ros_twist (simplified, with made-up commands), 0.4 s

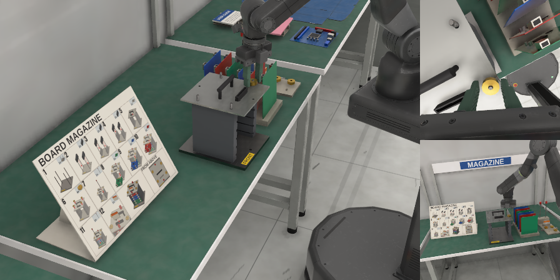R 378 375 1014, 0 0 -100, -16 -99 0, 37. Base. Camera -606 1737 1906, 54 -63 -55, -76 -65 0

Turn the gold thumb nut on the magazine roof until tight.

twist: {linear: {x: -0.001, y: -0.002, z: 0.001}, angular: {x: 0.01, y: -0.01, z: -1.62}}
gripper: {position: 0.023}
cmd_vel: {linear: {x: 0.000, y: 0.000}, angular: {z: 0.000}}
